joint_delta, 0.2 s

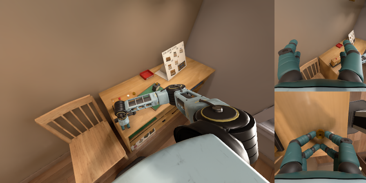R joints 50 36 -85 102 -126 79 77, 386 -110 16, 0 0 -100, -99 16 0, 18, tips 19 -17 131, 19 17 131, -19 6 127, -19 -8 127. L joints 25 55 20 141 -98 66 -75, 436 198 561, 79 -60 -14, -61 -79 -1, 112, tips 19 66 131, 19 -66 131, -19 -66 131, -19 66 131. Torso joints 775. Base. Head -33 48. Camera 118 -42 673, 55 -37 -75, -55 -83 0

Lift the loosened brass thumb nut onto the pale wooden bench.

R501501501501501500499498t500499500i500501500m500501500r500499500 L501500499500500500500500 B500500500
